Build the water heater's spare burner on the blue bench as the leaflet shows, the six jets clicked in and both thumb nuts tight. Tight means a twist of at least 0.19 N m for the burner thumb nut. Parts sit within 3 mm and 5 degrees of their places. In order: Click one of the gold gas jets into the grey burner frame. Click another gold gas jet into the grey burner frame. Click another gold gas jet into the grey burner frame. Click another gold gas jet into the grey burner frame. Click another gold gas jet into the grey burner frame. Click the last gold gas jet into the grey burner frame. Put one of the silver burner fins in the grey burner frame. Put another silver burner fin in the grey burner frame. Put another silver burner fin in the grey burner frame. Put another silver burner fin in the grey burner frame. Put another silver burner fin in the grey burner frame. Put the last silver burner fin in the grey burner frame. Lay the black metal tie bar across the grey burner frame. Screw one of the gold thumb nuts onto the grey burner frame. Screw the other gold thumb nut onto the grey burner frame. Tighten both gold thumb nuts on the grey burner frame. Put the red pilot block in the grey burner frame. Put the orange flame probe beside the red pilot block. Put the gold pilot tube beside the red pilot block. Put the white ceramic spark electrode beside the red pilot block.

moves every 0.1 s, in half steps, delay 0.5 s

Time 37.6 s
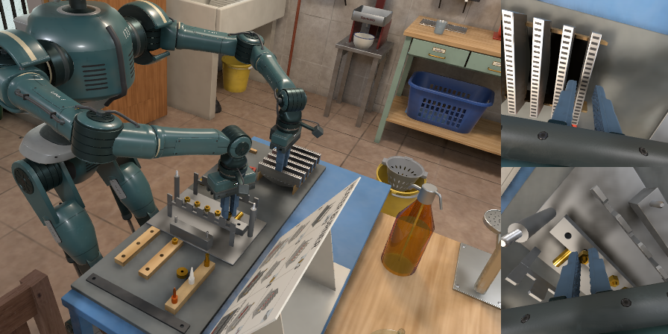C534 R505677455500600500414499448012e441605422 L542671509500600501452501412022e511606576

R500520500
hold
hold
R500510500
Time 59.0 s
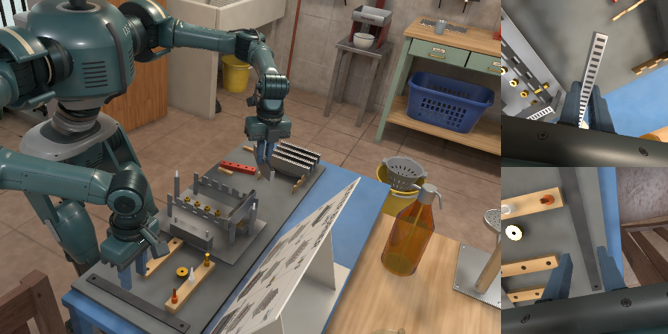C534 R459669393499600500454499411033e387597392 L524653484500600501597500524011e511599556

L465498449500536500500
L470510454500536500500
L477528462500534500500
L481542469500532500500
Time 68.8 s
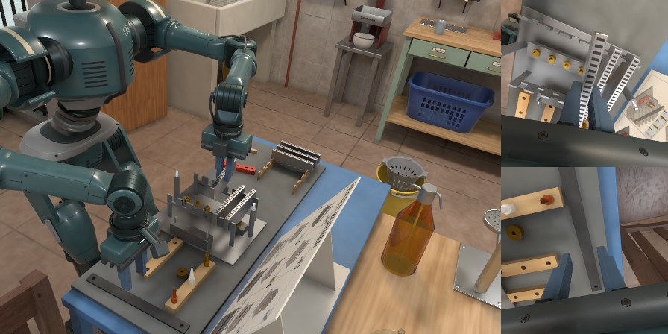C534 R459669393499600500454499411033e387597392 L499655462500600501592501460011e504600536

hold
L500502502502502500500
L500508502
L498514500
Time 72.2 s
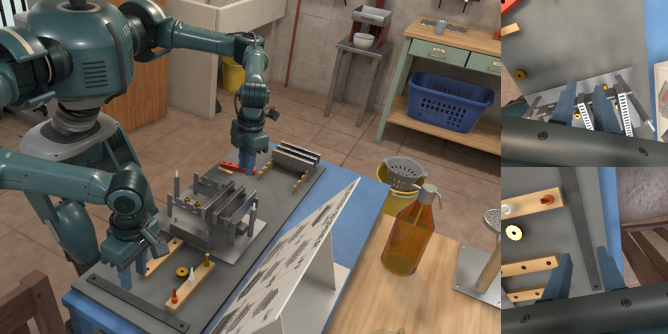C534 R459669393499600500454500411033e387597392 L517658485500600501546500411022e511600561

L552508566500538500500
L554508568500538500500
L554508568500538500500
L554508568500540500500
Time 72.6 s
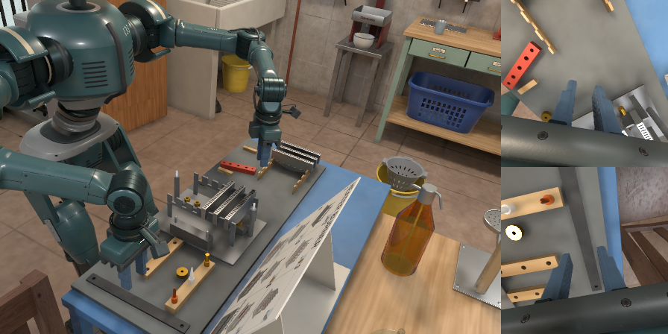C534 R459669393499600500454500411033e387597392 L529660500500600501518501402022e512601574

L550512564500540500500
L545518558502538500500
L534528545502534500500
L520540526500526500500
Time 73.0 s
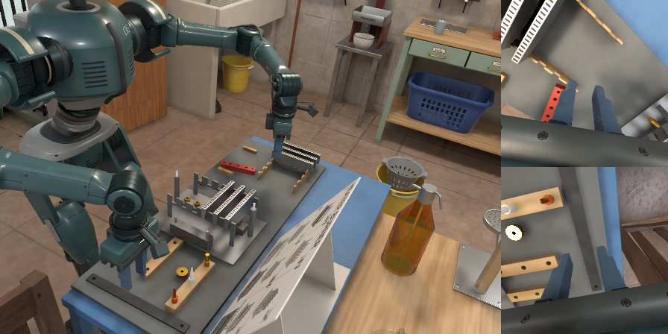C534 R459669393499600500454500411033e387597392 L540662515500600500489500401022e511602584

L509536511500516500500
L502516504
L500502500500502498500
hold
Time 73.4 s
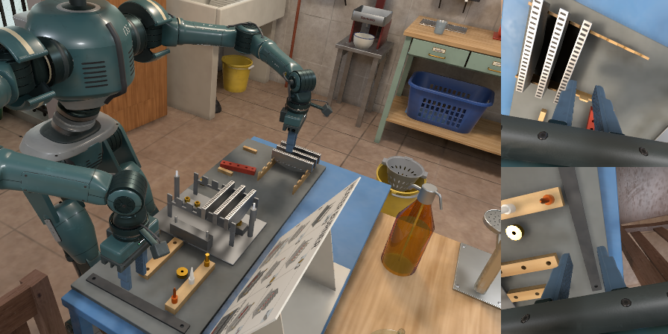C534 R459669393499600500454500411033e387597392 L551665528500600501461500408022e509603590

hold
L500516498
L500530498
L500536500
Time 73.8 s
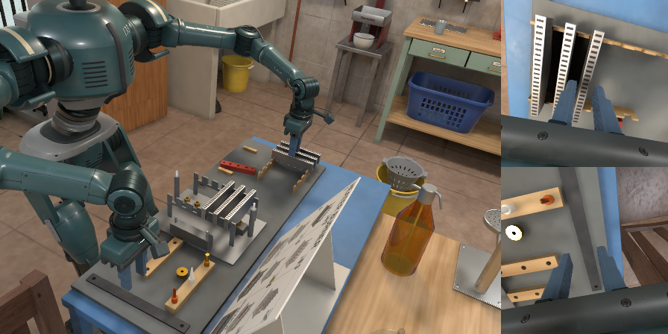C534 R459669393499600500454500411033e387597392 L553671530499600501452500412022e509605590

L500530500
L500518500e502500496
L500506500
hold
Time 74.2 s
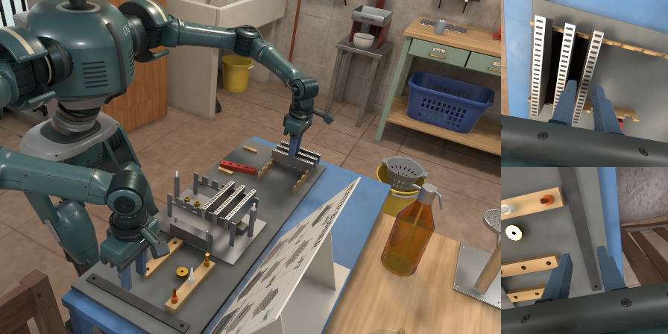C534 R459669393499600500454500411033e387597392 L553673530500600500452500412022e509606590

L500498500500500500478
hold
hold
hold
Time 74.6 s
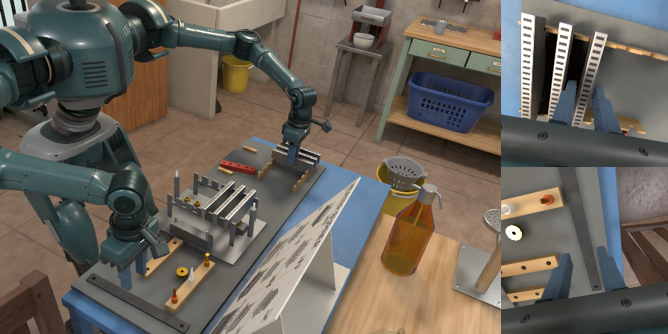C534 R459669393499600500454499411033e387598392 L553679530500600501452501412022e509607589

L500498500
L500482500
L498462498500496500500
L489448489500484500500
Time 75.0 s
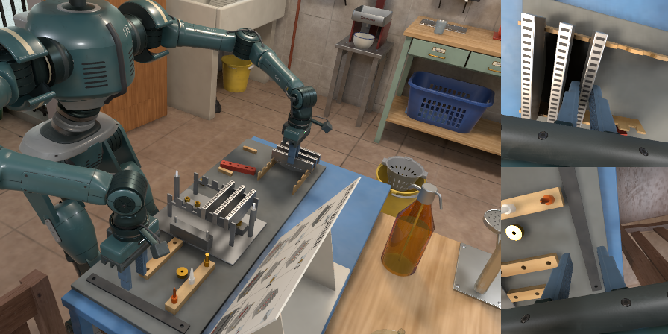C534 R459669393499600500454500411033e387598392 L553678530500600501452501412012e509607589

L478444476500474500500
L462454459500468500500
L449470446500464500500
L445480439500464502500
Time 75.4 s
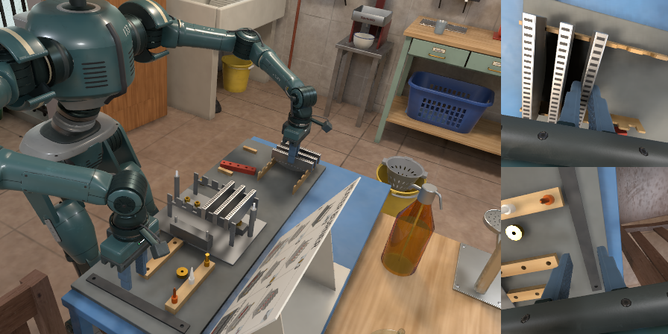C534 R459669393499600500454499411033e387598392 L553676530500600501452501412011e509605590

L443482439500464502500
L442480437500464500500
L442480437500464500500
L443482439498464500500
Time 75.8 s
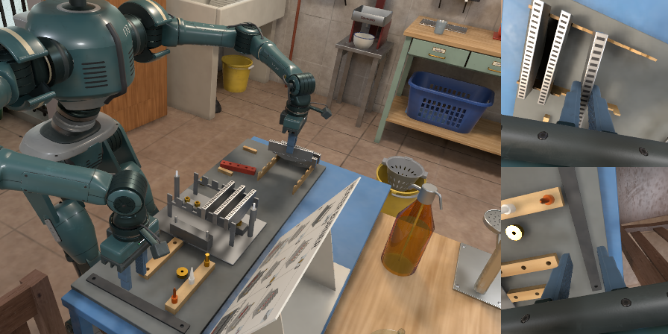C534 R459669393499600500454499411033e387598392 L546665524500600501471501404011e510602588

L443482439498464500500
L443480439500464500500
L440480437500464502500e503486442
L442482437500464500500
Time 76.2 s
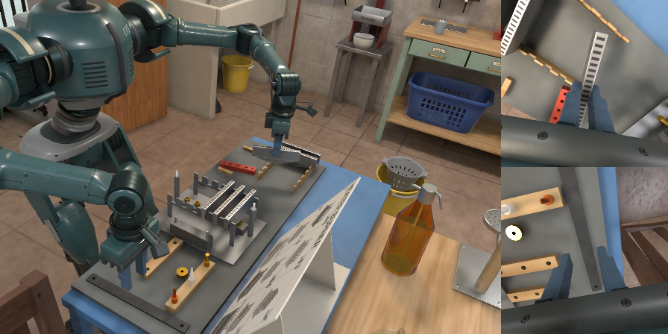C534 R459669393499600500454499411033e387598392 L534661510500600501498501400011e511601580

L443482439500464500500
L442480437498462500500
L443480439500462500500
L443482439500464500500
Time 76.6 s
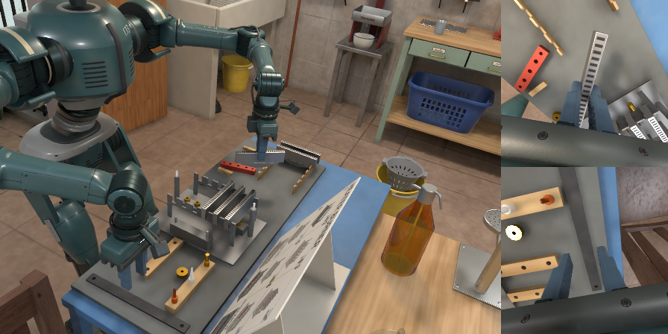C534 R459669393499600500454499411033e387598392 L521657496500600501525501403011e512599569

L443484439500464500500
L449492444498464500500
L456502452498464500500
L463524461500464500500
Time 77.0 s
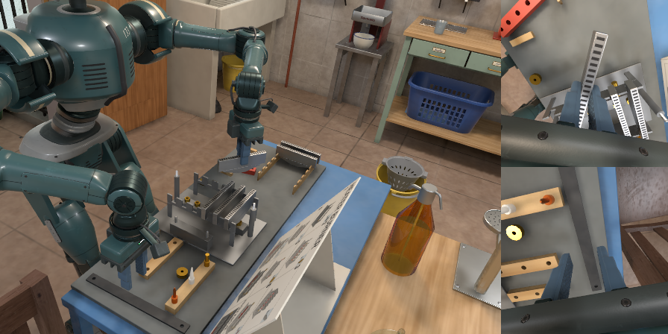C534 R459669393499600500454499411033e387598392 L509653483500600501551500414011e511597556

L471542468500466500500
L484548481500474500500
L493544493498480500500
L498526498498490500500
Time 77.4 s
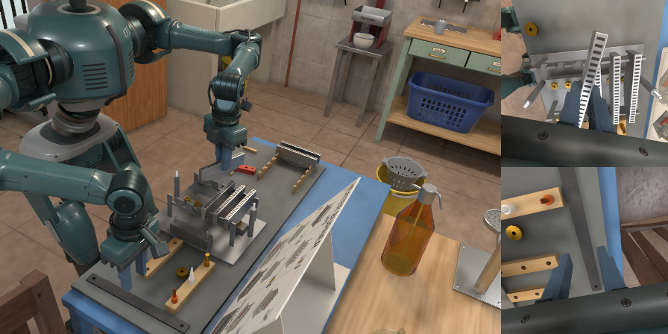C534 R459669393499600500454499411033e387598392 L497650470500600501572500431011e507596543

L498510500
L500500500500500500500
hold
hold
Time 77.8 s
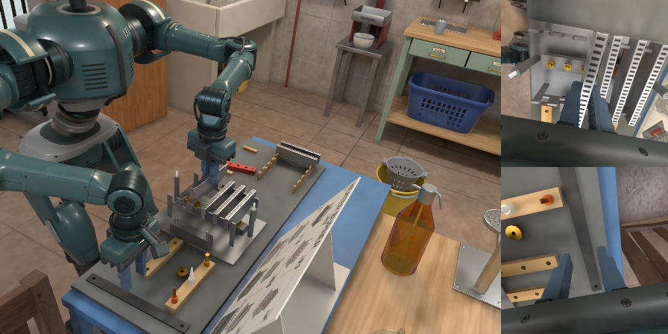C534 R459669393499600500454499411033e387598392 L492659464500600501586500449011e505601538

hold
L502502500502500500500
L502506500
L500514500
L498520500
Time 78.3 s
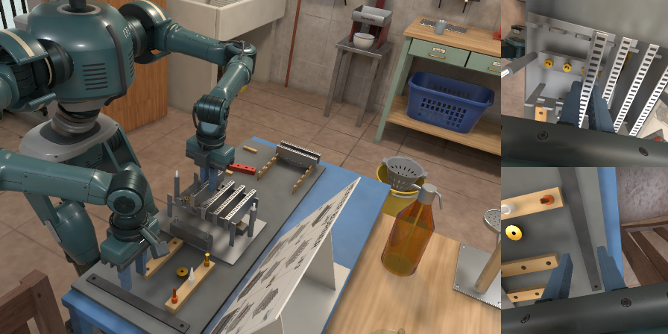C534 R459669393499600500454500411033e387598392 L491661464500600501588500452011e505602538

L498522498
L500520500
L502512502
L502504504
L500504502
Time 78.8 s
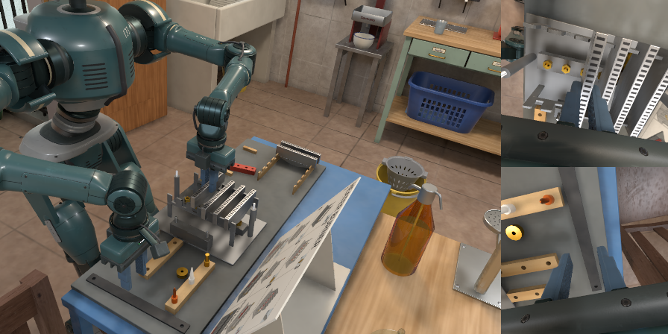C534 R459669393499600500454500411033e387598392 L491664464500600501588501452011e505603537

L500506502
hold
L500502500
hold
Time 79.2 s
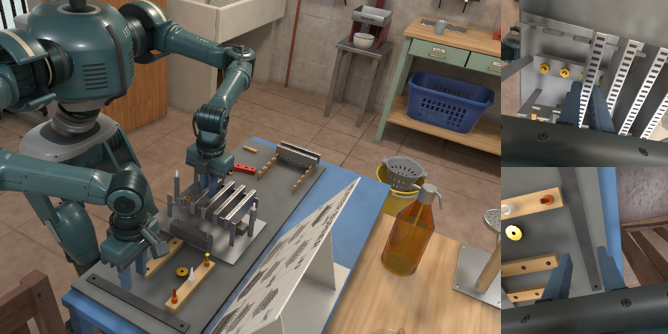C534 R459669393499600500454500411033e387598392 L492667465500600501588501452011e505605538

hold
L500504500502500500510
L500504500502500500508
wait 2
L500486500500496500500
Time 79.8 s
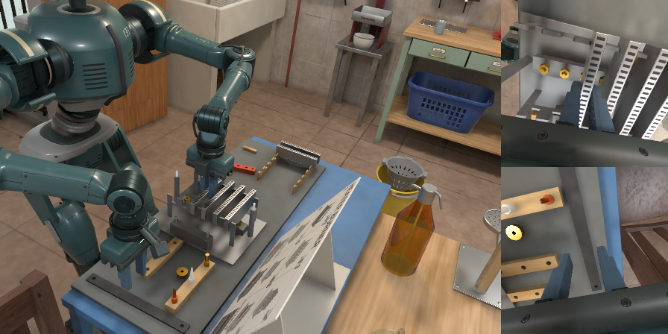C534 R459669393499600500454500411033e387598392 L491668465500600501588501452011e505605538

L502464502500492500500
L509450509500484500503
L520446522500472500500
L535460539500464500500
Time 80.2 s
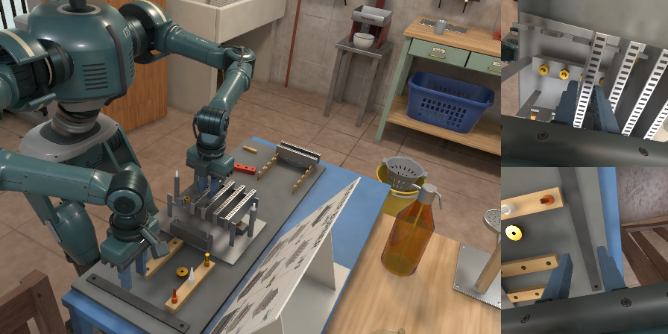C534 R459669393499600500454500411033e387598392 L491668465500600502588501452019e505605537

L549482554500462500500
L558498563500462500500
L562506569500462500500
L562508573500462500500
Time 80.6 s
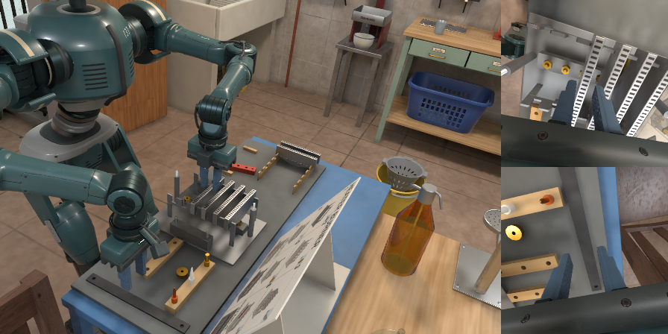C534 R459669393499600500454500411033e387598392 L494659467500600502593501464022e506601540

L562508571500462500500
L562508571500462500500
L562510571500462500500
L564510571502462500500
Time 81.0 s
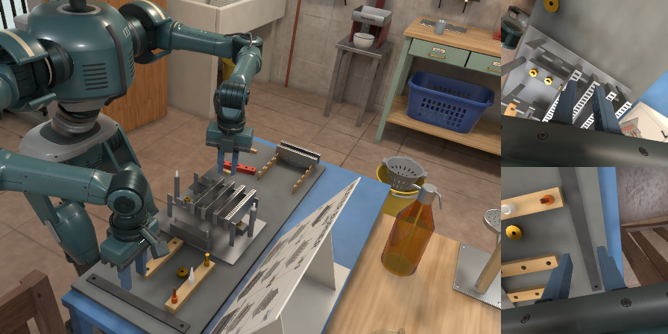C534 R459669393499600500454500411033e387598392 L506657480499600501600501492022e510600554

L562508571502462500500
L562508571500462498500
L564508571500462498500
L562508571500462500500
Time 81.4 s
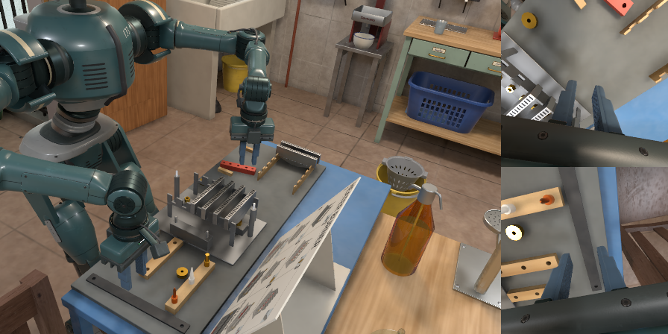C534 R459669393499600500454500411033e387598392 L519659496499600500598501521022e512601570

L562508569500464500500
L562508571500462500500
L562508571500462500500
L560512567500462498500e494496525
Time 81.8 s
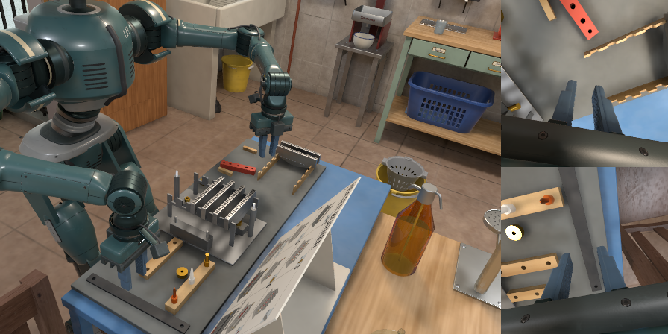C534 R459669393499600500454500411033e387598392 L533661511500600501588500548022e511602582

L555518561500462498500
L542526547500468500500
L524540528500474500500
L511536511500484500500
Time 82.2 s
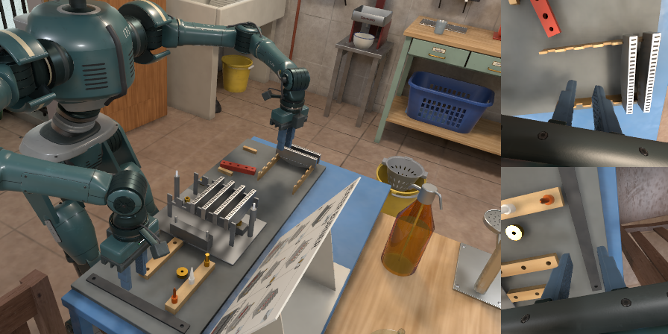C534 R459669393499600500454500411033e387598392 L547663527499600500571500571022e509602591

L502518502502494500500
hold
L500500500500500498500
hold
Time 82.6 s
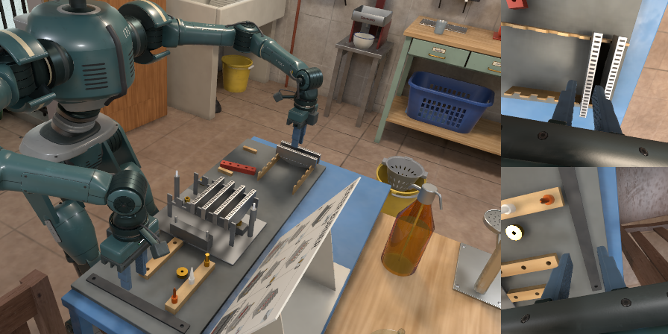C534 R459669393499600500454500411033e387598392 L556669537499600500551500586022e508604594

hold
L500516500
L500530500
L500536500
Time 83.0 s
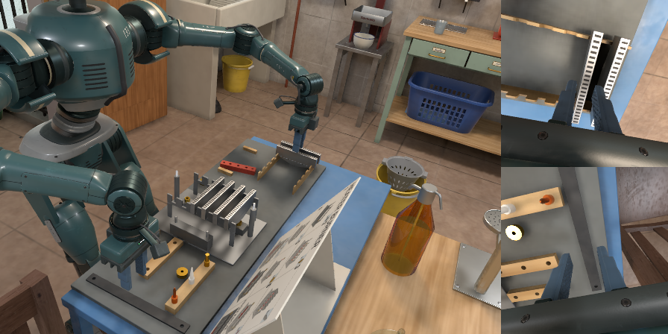C534 R459669393499600500454500411033e387598392 L556671537500600500548500588022e508605593

L500530500
L500518500
hold
hold
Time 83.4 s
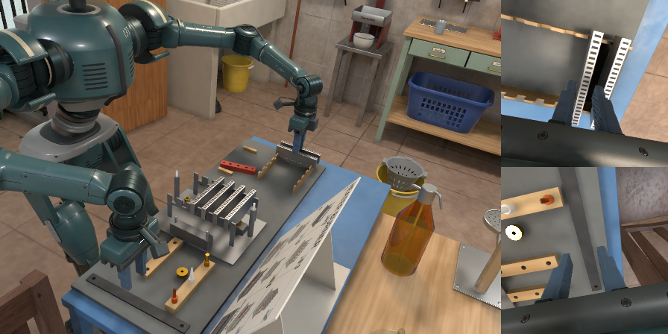C534 R459669393499600500454500411033e387598392 L556674537500600500548500588022e508606593

L500500500500500500478
hold
hold
hold
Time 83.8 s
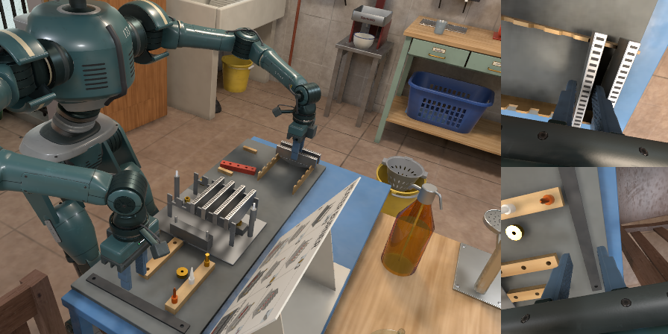C534 R459669393499600500454500411033e387598392 L557678538500600500548500588022e508608592

L500496500
L500480500
L498462498500504500500
L487448487500516500500
L474444476500528500500
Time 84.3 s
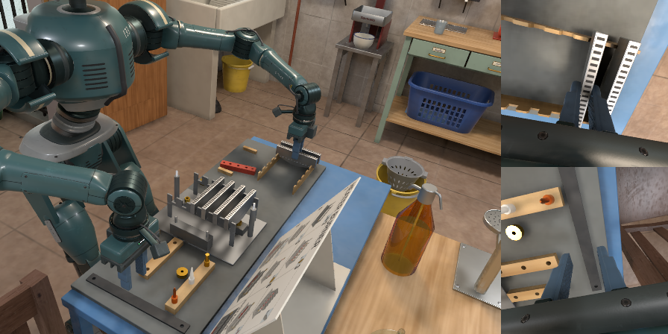C534 R459669393499600500454500411033e387598392 L557678537500600500548500588011e508608592

L456454458500534500500
L441470443500534500500
L432480436500536502500
L432482436500536502500
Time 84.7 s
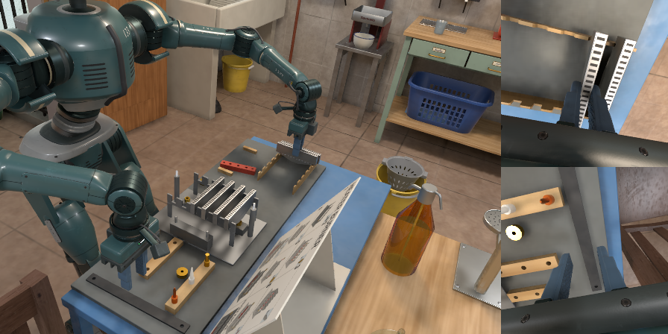C534 R459669393499600500454500411033e387598392 L556673537500600500551500586011e508605593

L432482434500536500500
L432480436500536500500e509486465
L432480436500536502500
L434482435500534502500
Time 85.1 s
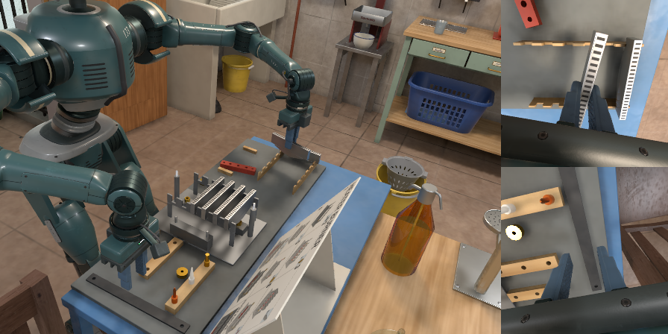C534 R459669393499600500454500411033e387598392 L545664527500600500571500571011e509602591

L434482433500534500500
L432482434500536500500
L430482436500536500500
L432480436500536500500
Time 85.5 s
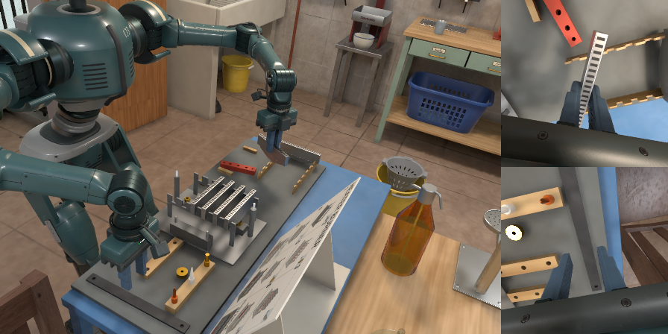C534 R459669393499600500454499411033e387598392 L531660513500600500588500548011e511600583

L432480434500536500500
L434482435500534502500
L432482436498536502500
L434482435498536500500
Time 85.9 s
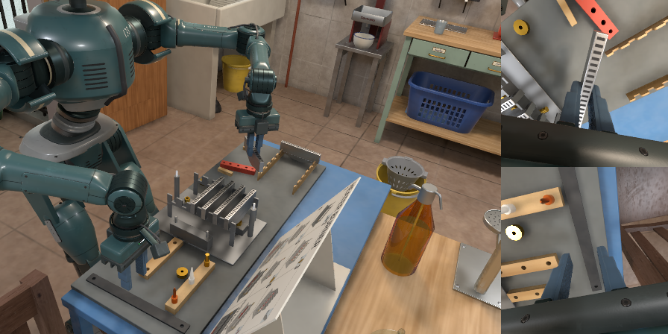C534 R459669393499600500454499411033e387598392 L516656498500600501597500524011e512599571

L439490441500536500500
L445502448500536500500
L458524459500534500500
L469544469500532500500
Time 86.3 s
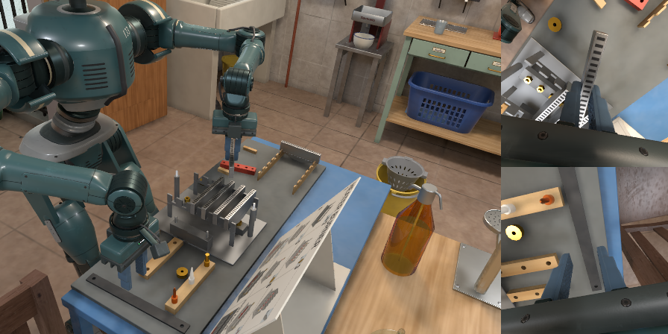C534 R459669393499600500454499411033e387598392 L501652484500600501600500496011e511598556

L480550482500528500500
L491544493498520500500
L498526498498510500500
hold
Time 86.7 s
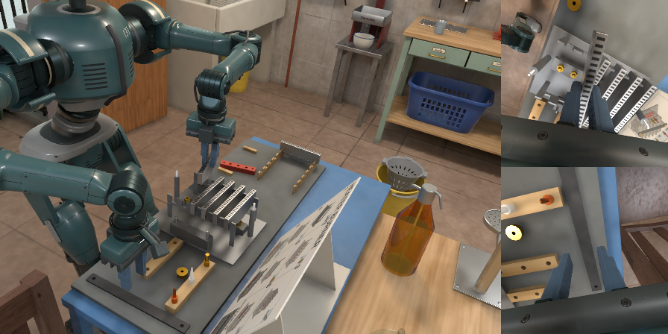C534 R459669393499600500454499411033e387598392 L488651472500600501595500469011e507598543

L500500500
hold
hold
L500504500502500500500
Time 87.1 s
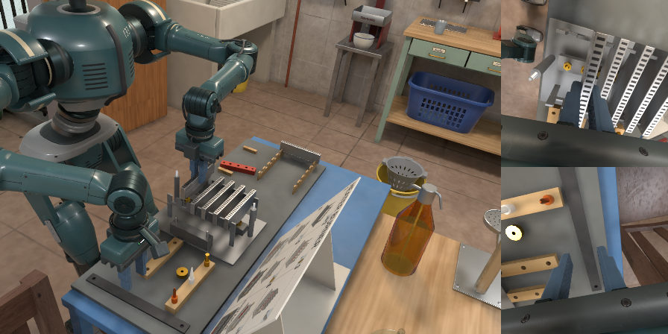C534 R459669393499600500454499411033e387598392 L484661468500600501588500452011e506603540

L500508500
L500514500
L498520500
L498522498
L500520498
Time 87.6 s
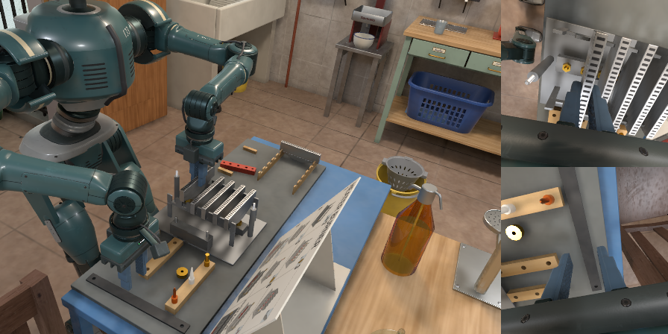C534 R459669393499600500454500411033e387598392 L484662468500600501588500452011e506603540

L502512502
L503504506
L500506502
L500506500
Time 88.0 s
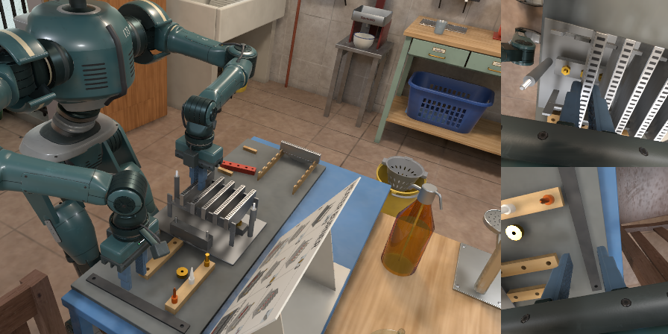C534 R459669393499600500454500411033e387598392 L484666468500600501588500452011e505605539

L500506500
hold
hold
L500504500500500500510
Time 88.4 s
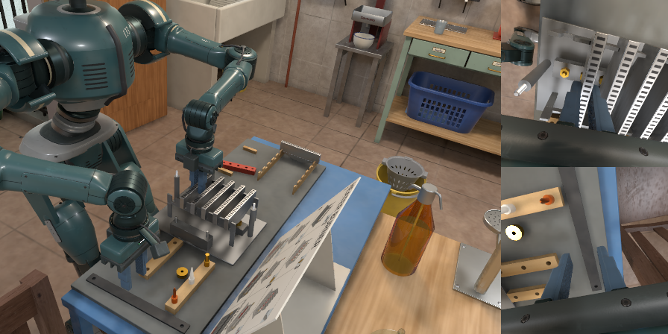C534 R459669393499600500454500411033e387598392 L484667468500600501588500452011e506606540

L500504500500500500508
hold
hold
L500486500500498500500
L500464500500492500500
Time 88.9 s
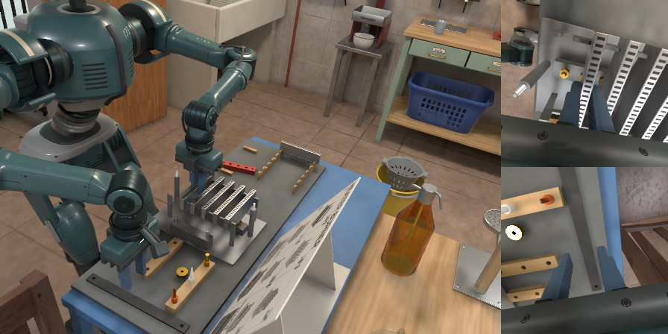C534 R459669393499600500454500411033e387598392 L484668468500600501588500452011e505606540

L509448509500484500503
L522442520500472500500
L537452537500464500500
L553474554500462500500e521478562
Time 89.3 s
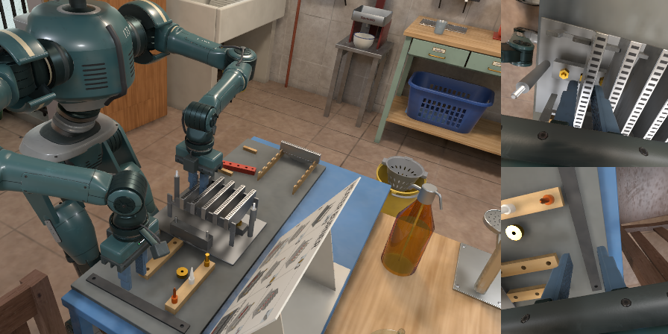C534 R459669393499600500454500411033e387598392 L484668468500600501588500452019e506606540

L564496567500462500500
L572506572500462500500
L572508572500462502500
L575510574500462500500
